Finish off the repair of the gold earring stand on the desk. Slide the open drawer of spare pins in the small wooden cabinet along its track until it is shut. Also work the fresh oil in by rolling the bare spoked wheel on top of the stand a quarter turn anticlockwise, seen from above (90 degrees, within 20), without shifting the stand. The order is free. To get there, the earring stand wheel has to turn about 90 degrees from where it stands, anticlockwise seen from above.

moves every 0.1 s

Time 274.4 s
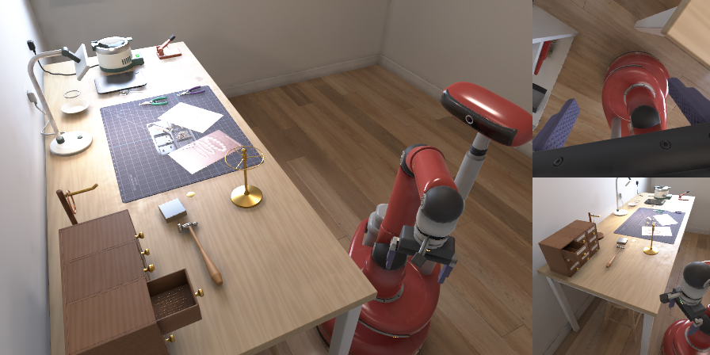C541 R586695387500600500406500535110e606669464

R499500501
R493496505499503502500
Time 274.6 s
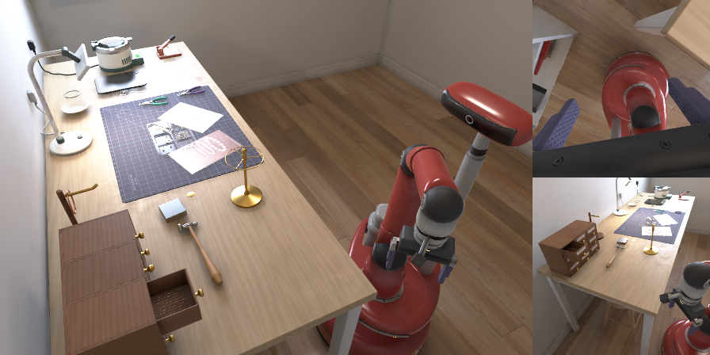C541 R586695387500600500406500535110e606669465

R484489511498508504500
R477484517498512506500
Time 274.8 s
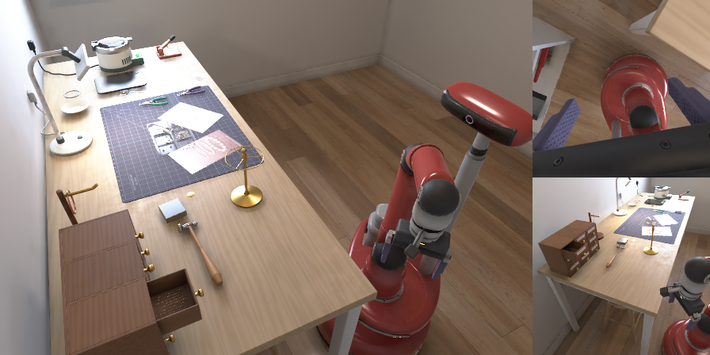C541 R581692390496600499409497542110e606669466

R472482520498515508491
R470482522498516509500
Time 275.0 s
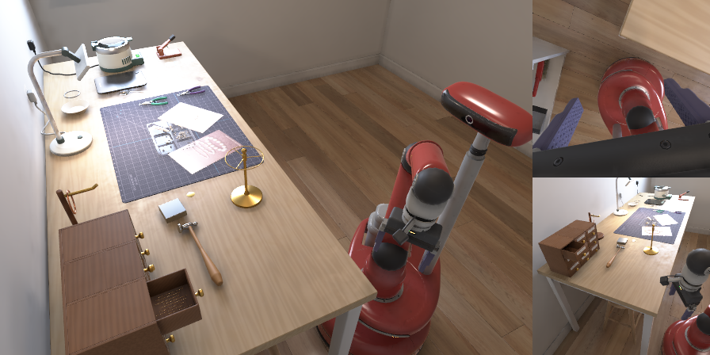C541 R575688394489599498415492552101e607669467

R469482522497516509493
R469483522497515509500
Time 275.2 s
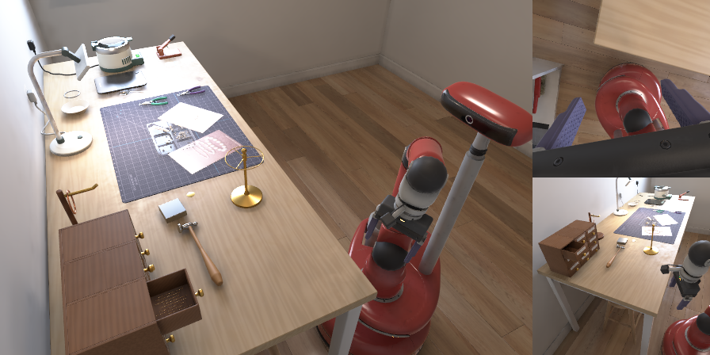C541 R568684399482598497423488562094e608670469

R469484523498515509493
R469485523498516509500
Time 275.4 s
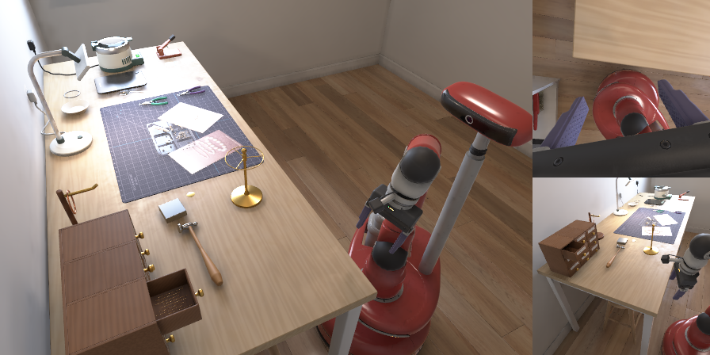C541 R562681404476597498431484571087e609670470

R468485523498516509493
R468484524497516509500
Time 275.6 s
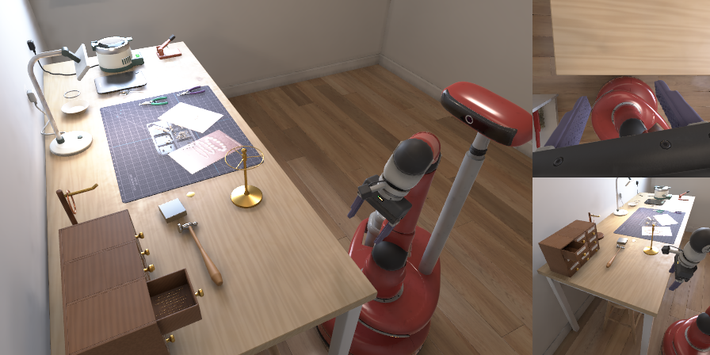C541 R555677409469595500442481579080e610670470

R468485524497516509493
R468486524498516509500
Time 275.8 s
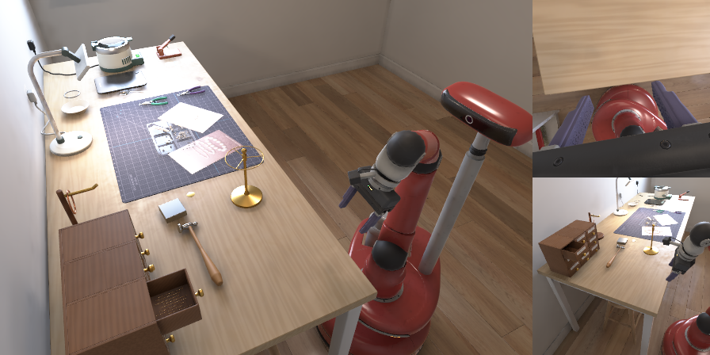C541 R548674414463593502453480586073e611670471

R468486523498516509493
R468486524498515509500
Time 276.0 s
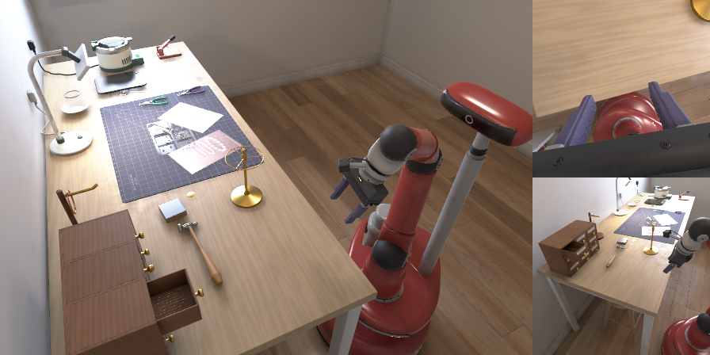C541 R541671419457590505465479591066e611670470

R468486525498515509493
R468487524498516510500
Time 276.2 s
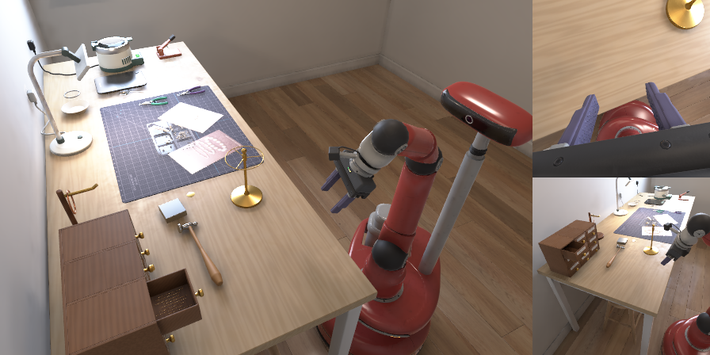C541 R534668425452587509478478595060e611670469

R468487524497516510493
R469487525497516509500
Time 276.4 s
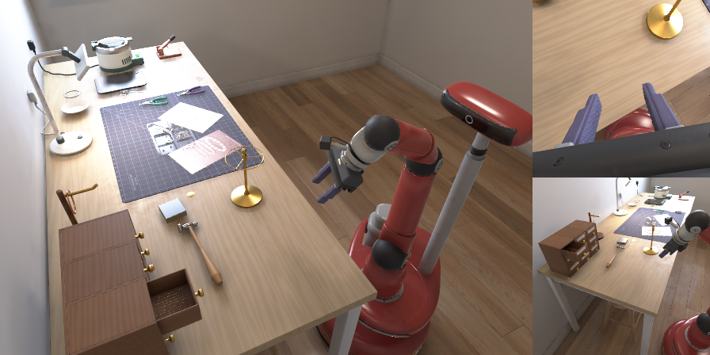C541 R527665430447584513491480597053e610670467

R469487525498516509493
R469488525498515509500
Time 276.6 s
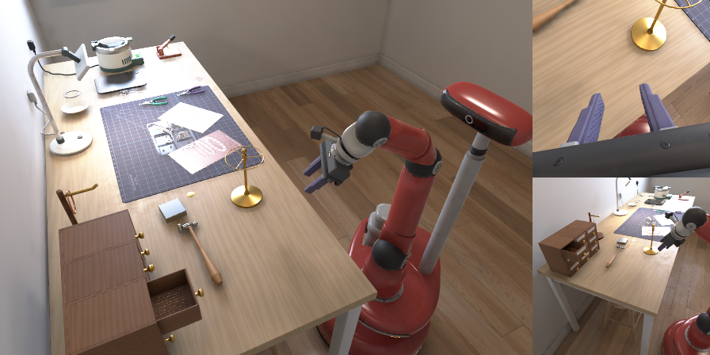C541 R521662435444581518504481598046e609669465

R468489525497515509495
R468489526497516509500
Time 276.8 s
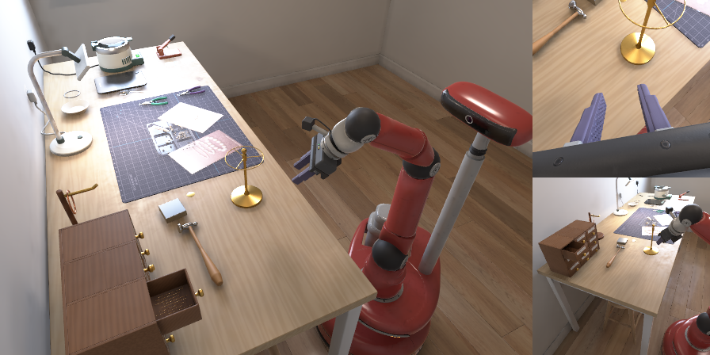C541 R514660441441578523517484597041e607669463

R469489526498516509500
R470490525498516509500
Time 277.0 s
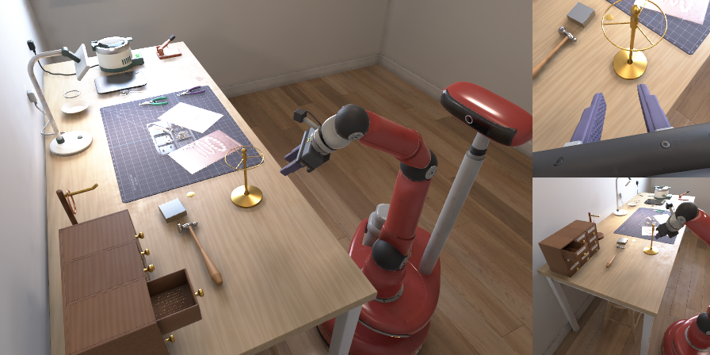C541 R507658446439574529529487595041e604669460

R469491525498516510500
R469492526498515510500
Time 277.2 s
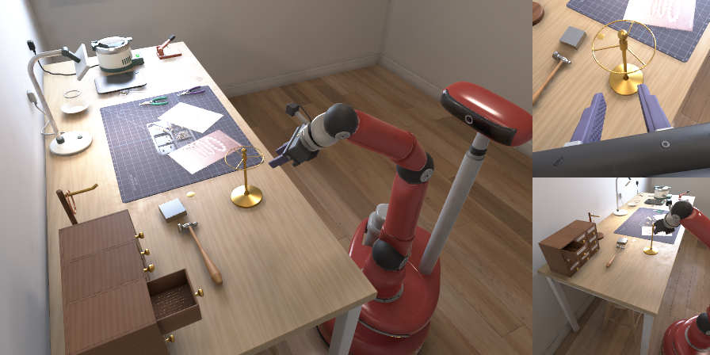C541 R500656452438570535541492591041e601668458

R470493525498515509500
R474496522498513508500
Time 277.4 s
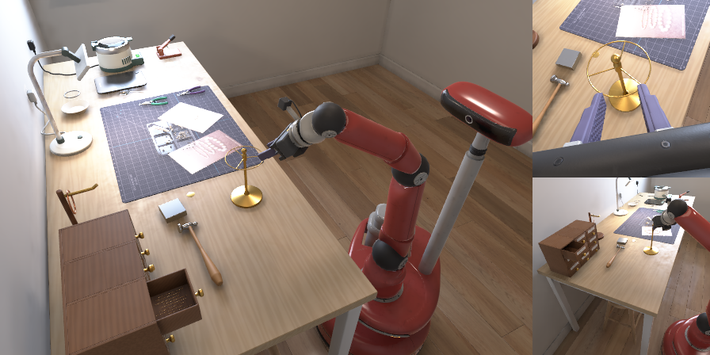C541 R494655457438567541552496586041e597668455

R479498518498511506500
R487498513499507504500
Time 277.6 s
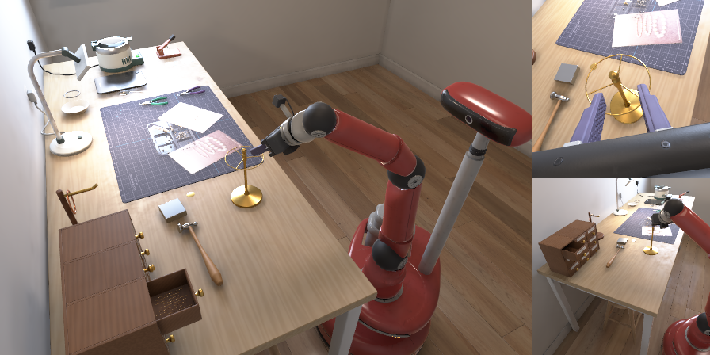C541 R490654461438565544558499582041e593669453

R494500505500503502500
hold
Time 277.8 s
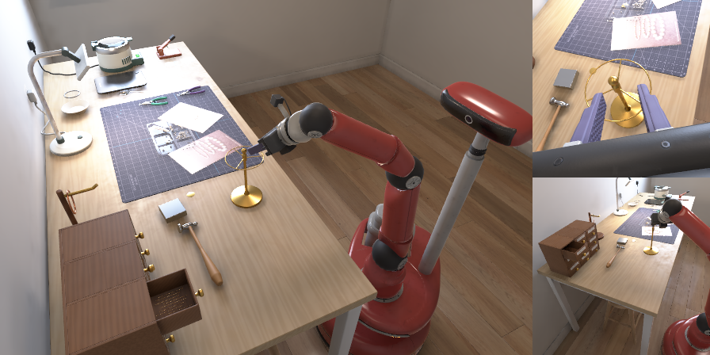C541 R489654462438565545559500581041e592669452

hold
hold
hold
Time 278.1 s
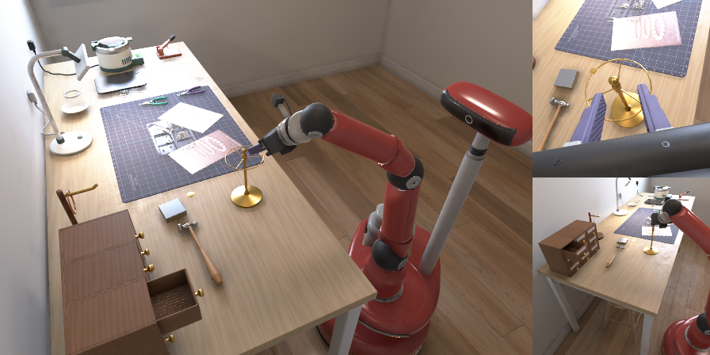C541 R489654461438564545559500581041e592669452

R493502502
R487505503
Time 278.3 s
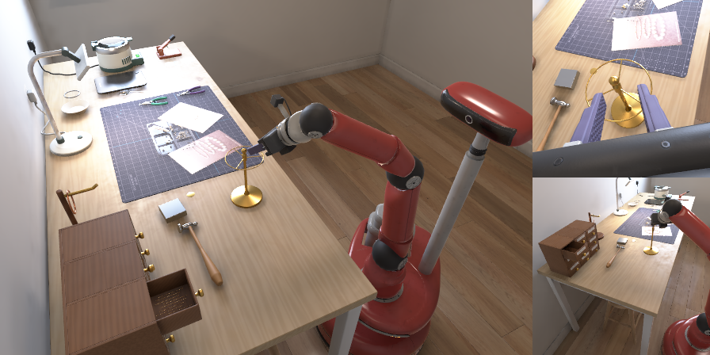C541 R488655462438564545559500581041e592669452

R484508505
R485509507500500500497
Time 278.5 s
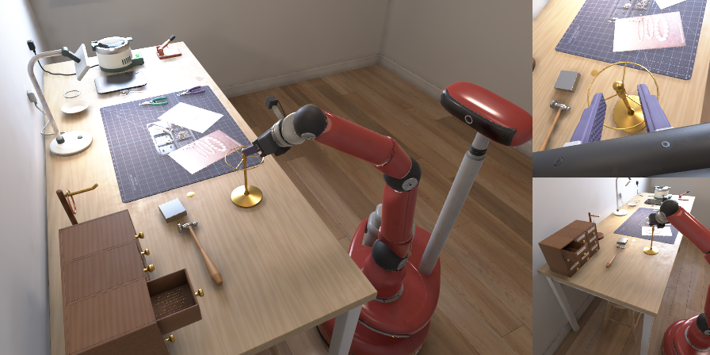C541 R484656463438565545559500581041e590669451

R488510507
R491508506500500501497
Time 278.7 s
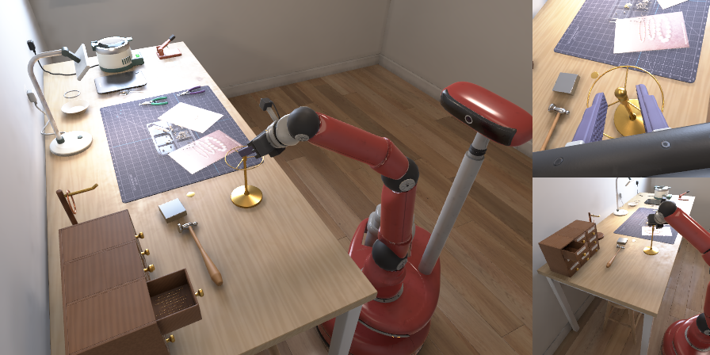C541 R481659464438565545559500581038e589669450

R493506505
R495504503500500500497
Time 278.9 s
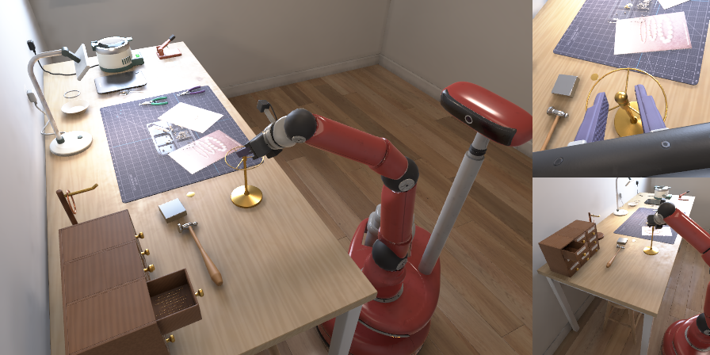C541 R480660465438564545559500581034e588669451

R498503502
hold
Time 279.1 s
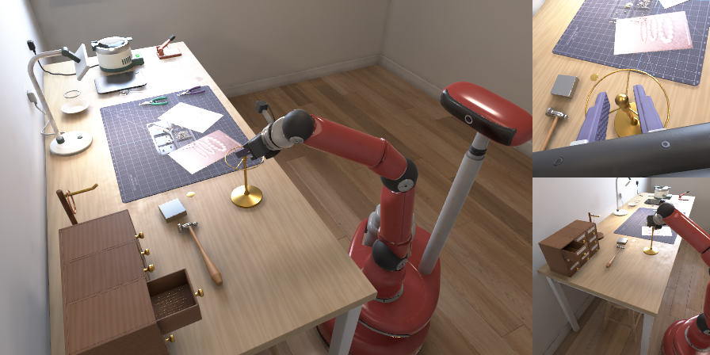C541 R479661466438565545559500581031e588669450

R501499500
R500499499500500500497
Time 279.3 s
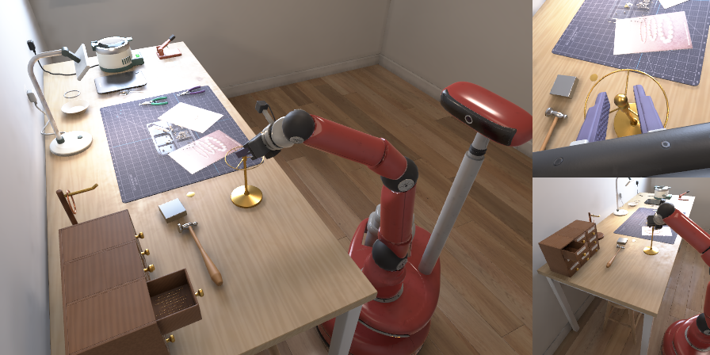C541 R479661466438564545559500581031e588669451

hold
R501500501500500500497
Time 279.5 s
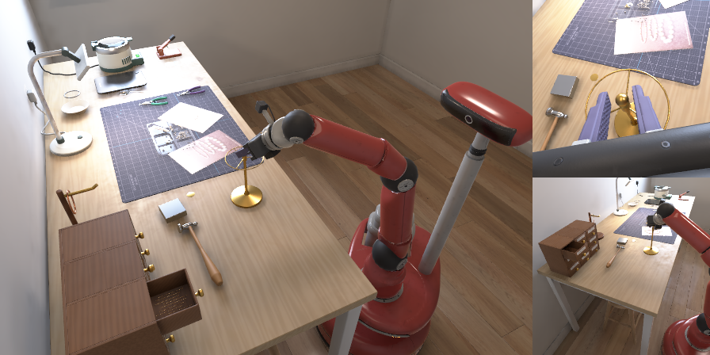C541 R479661465438564545559500581028e588669450

R501499501
R501499500500500500497
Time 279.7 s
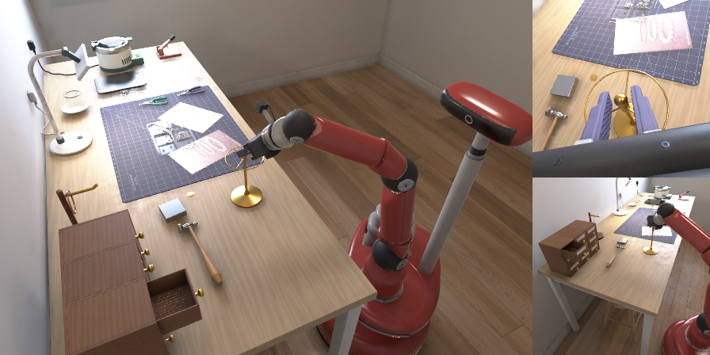C541 R479661466438564545559500581025e588669450

R500500500
R500500500500500500497
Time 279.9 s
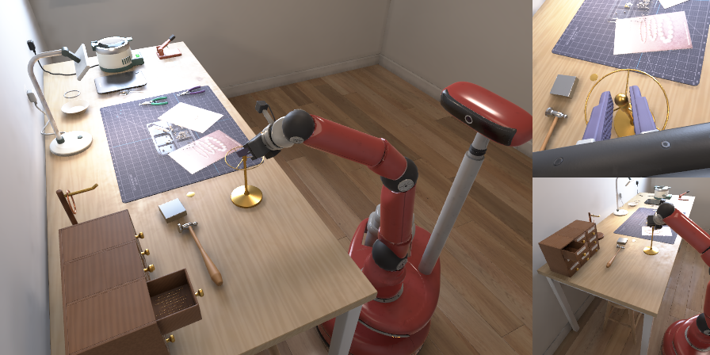C541 R479661466438565545559500581022e588669450

hold
R501499500500500500497
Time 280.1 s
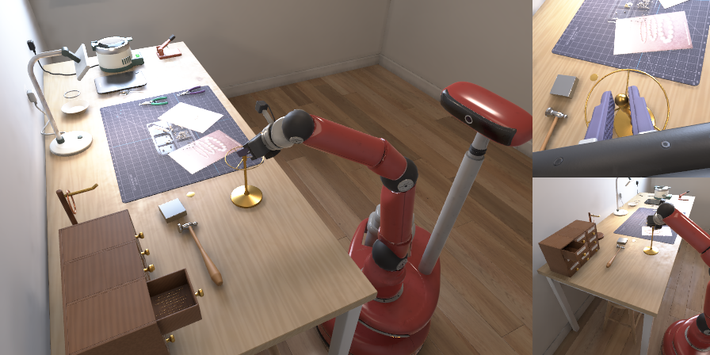C541 R479661466438565545559500581019e588669450

hold
R500499500500500500497
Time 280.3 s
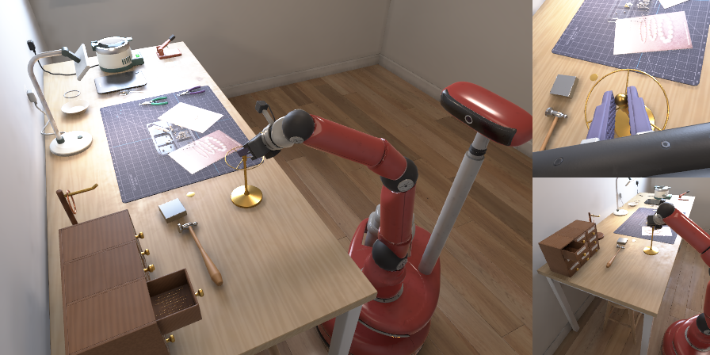C541 R479661466438565545559500581016e588669450

hold
R500500500500499501497
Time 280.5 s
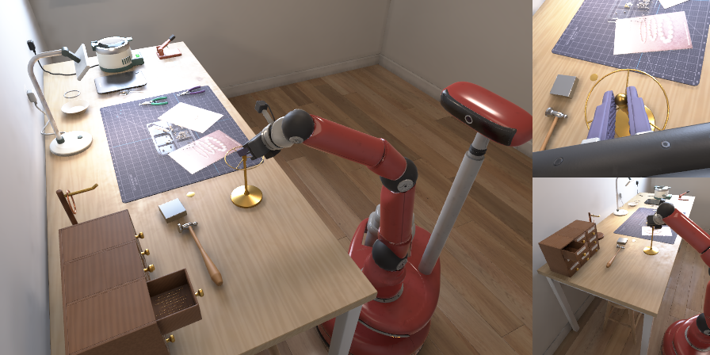C541 R479661465438565545559500581016e588669450

R501500500500496501500
R500500500500491500500
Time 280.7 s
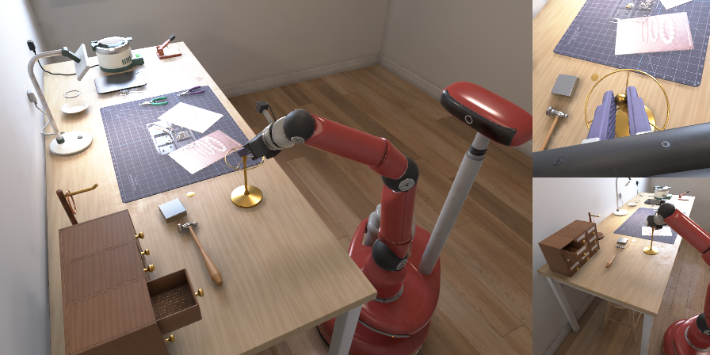C541 R479661465437564544557500582015e589669451

R500500500500486500500
R500500499500483500500
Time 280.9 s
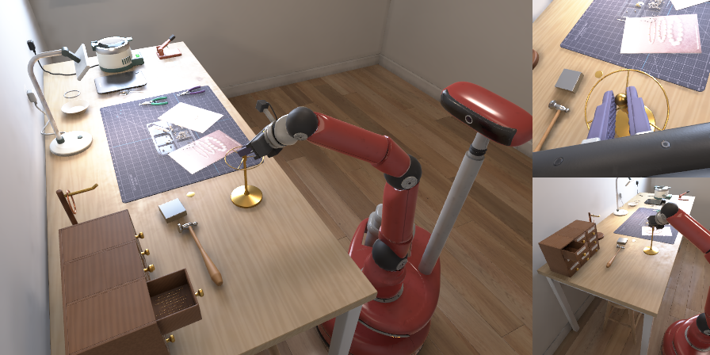C541 R479661465433564537548500588015e592669453

R500500499500482500500
R500500499500481500500
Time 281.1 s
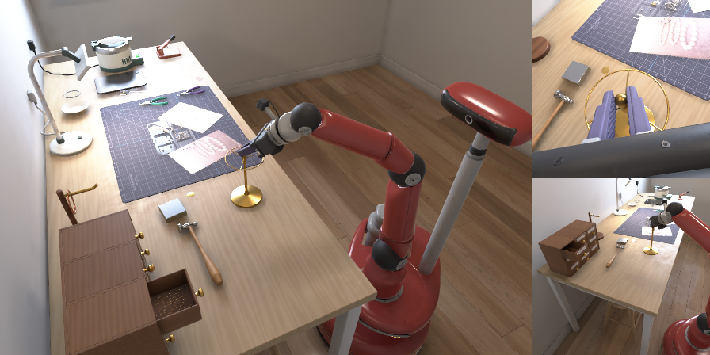C541 R479661465428564527536500593015e595669455

R500500499500481500500
R500500499500480500500
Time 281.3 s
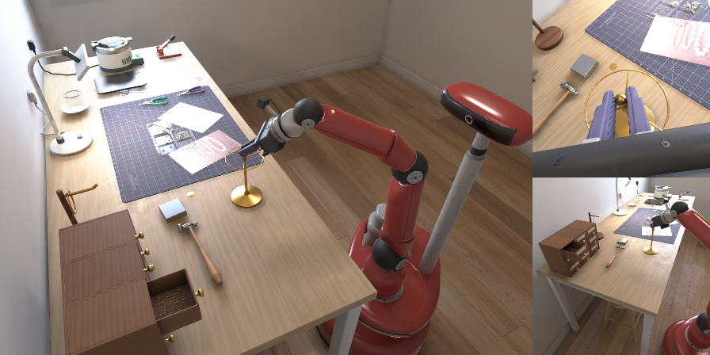C541 R479661465425564516522500598015e597668457

R500500499500480500500
R500500499500481500500
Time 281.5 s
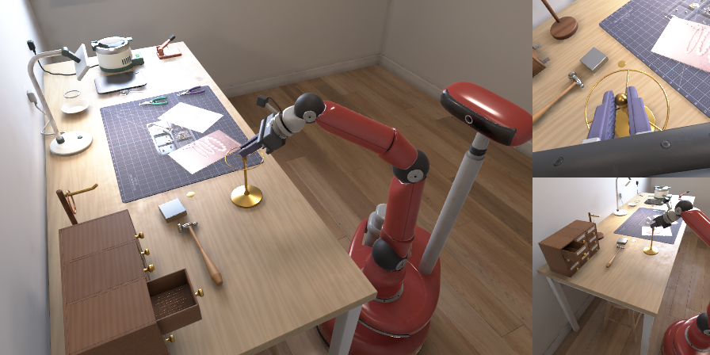C541 R479661465423564505506500600015e598669458

R500500499501481500500
R500500499501481499500
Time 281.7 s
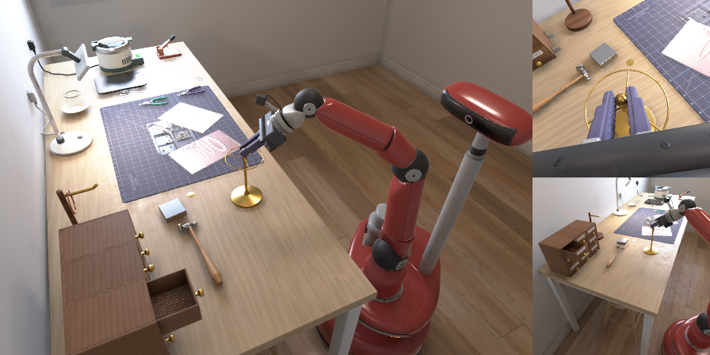C541 R479661464423564494492500600015e597669459

R500500499500481499500
R500500498500480500500
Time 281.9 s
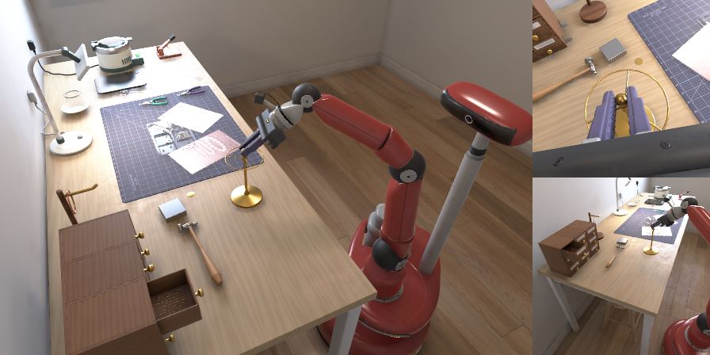C541 R479661464426564483478500597015e595669458

R501500498500480500500
R501500498500481500500
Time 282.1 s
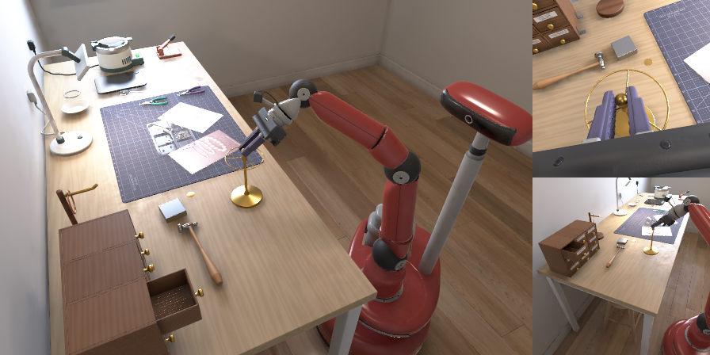C541 R479661464429564471463500593015e590669457

R501500498501481500500
R501500499501480500500
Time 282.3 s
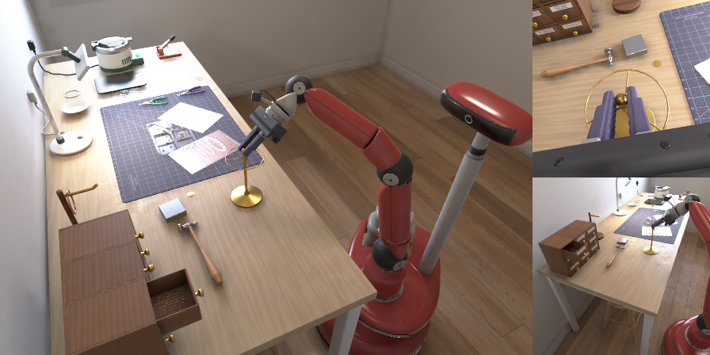C541 R479661464434564462450500587015e585670456

R501500499500480500500
R501500498500481500500
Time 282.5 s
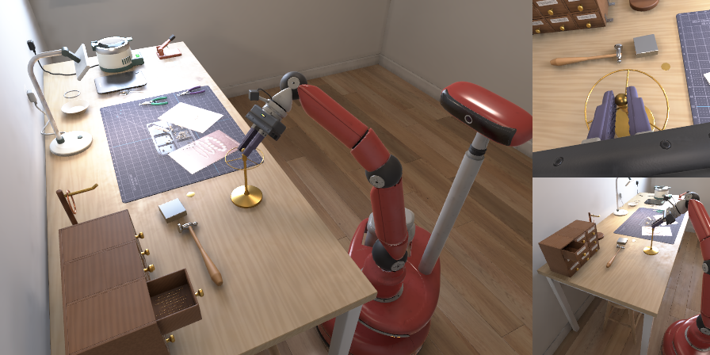C541 R479661463440564452438500578015e577672456

R501500498500481500500
R501500498500483500500
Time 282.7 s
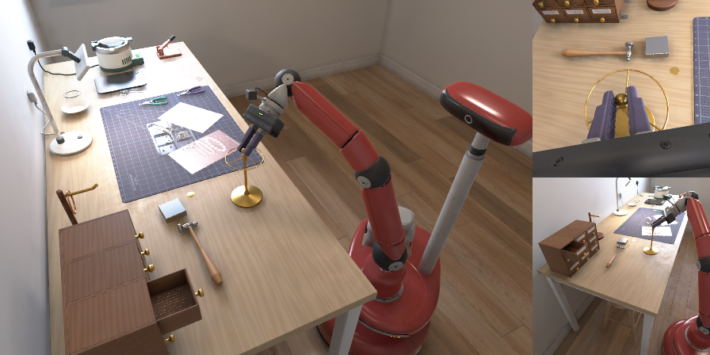C541 R479661463447564444427500569015e570674458

R501500498500486500500
R501500498500491500525
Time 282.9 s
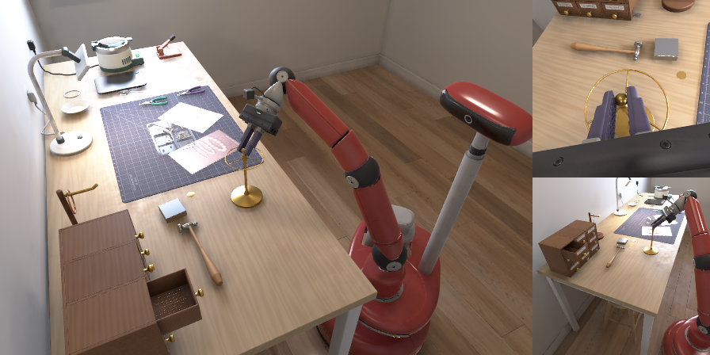C541 R479661463454564439420500560015e564676461

R501500499500495500500
hold
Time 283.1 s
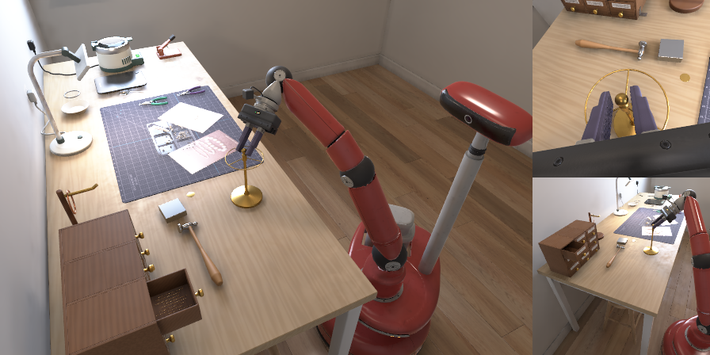C541 R479661463456564437418500557031e562677463

hold
hold
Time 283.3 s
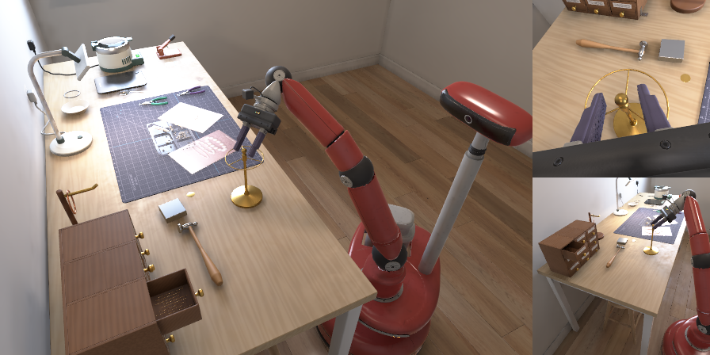C541 R479661463456564437418500557040e562677463

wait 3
R501499499
hold
hold
R501499499
hold
hold
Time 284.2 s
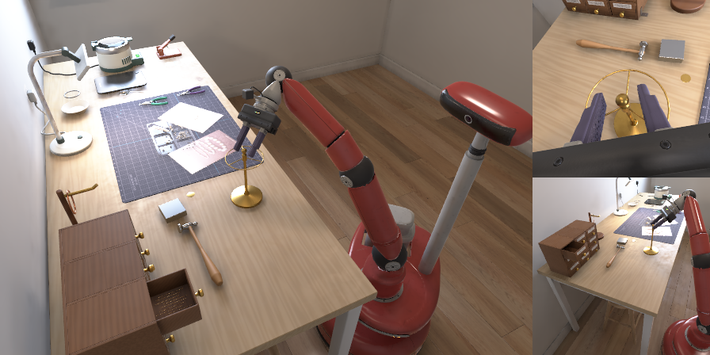C541 R479661463456564437418500557040e562677463

R498494491499501500500
R494489482499502501500
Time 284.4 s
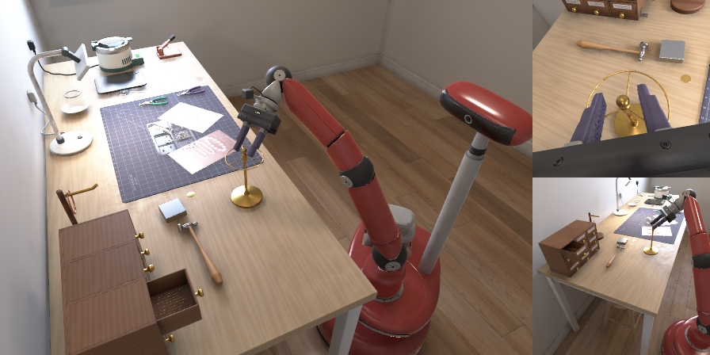C541 R479660462456564437418500557040e562677463

R491490472497504503500
R490493465495506505500
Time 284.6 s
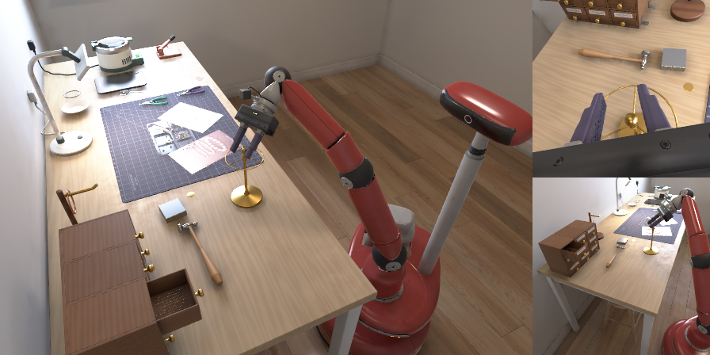C541 R477658456453562437419500559040e563677460

R491495457494508506500
R492498453494509506500
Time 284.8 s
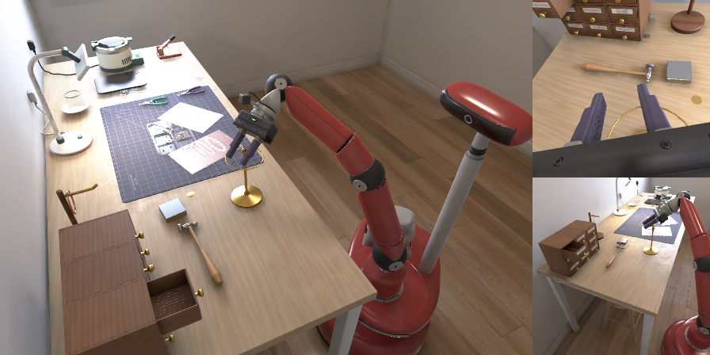C541 R474657447447557437423499564040e570674455

R494500450494510507500
R496502450493510507500
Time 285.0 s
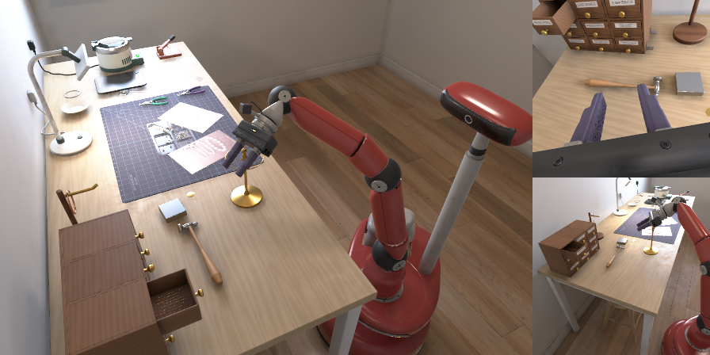C541 R473657436440551438428499569040e580671452

R499503450493510507500
R500504451493510507500
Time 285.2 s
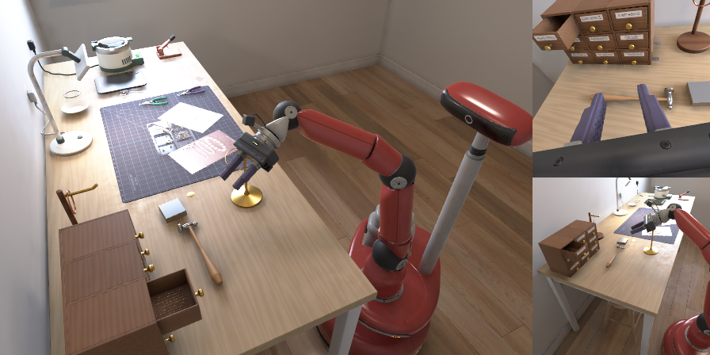C541 R472658425434545440433499574040e590669454

R502505450493510507500
R504506450494509507500
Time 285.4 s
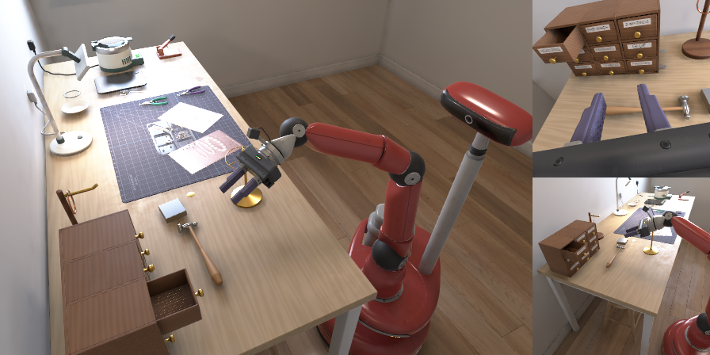C541 R472659414427538443439500579040e596669456

R506507450496506505500
R507508449498503502500
